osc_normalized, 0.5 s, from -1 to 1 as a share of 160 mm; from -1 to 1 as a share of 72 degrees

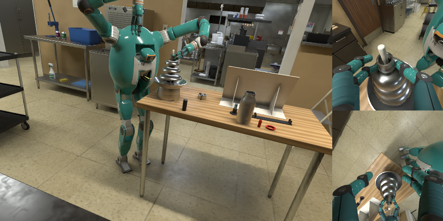R 346 -208 1252, 0 0 -100, -98 22 0, 66, tips 0 -42 145, 12 40 146, -12 41 147. L 405 42 1117, -21 -84 -50, -92 35 -19, 42, tips 0 25 146, 12 -41 147, -12 -27 145. Base. Camera 1485 -851 1336, -71 58 -40, 59 80 10

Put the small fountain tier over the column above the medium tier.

[0.000, 0.000, 0.000, 0.000, 0.000, 0.000, -0.04, 0.000, 0.000, 0.000, 0.000, 0.000, 0.000, 0.000, 0.000, 0.000, 0.001, 0.000, -0.006, 0.000, 0.000, 0.000, 0.31, 0.000, 0.039, 0.009, 0.000, -0.011, 0.000, 0.000, -0.060, 0.010, 0.000, 0.000, 0.000]
